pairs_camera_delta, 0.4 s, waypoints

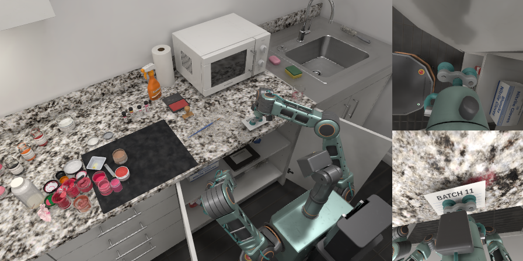R 313 -48 1393, -4 60 80, 85 -40 35, 0. L 40 388 1336, -27 73 63, -47 -67 58, 40. Camera 1921, -5 -69 -72

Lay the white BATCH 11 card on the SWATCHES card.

R: position x=+20 y=+23 z=-64 rotation rx=+7.7 ry=-9.7 rz=+8.2 | L: position x=+0 y=+0 z=+0
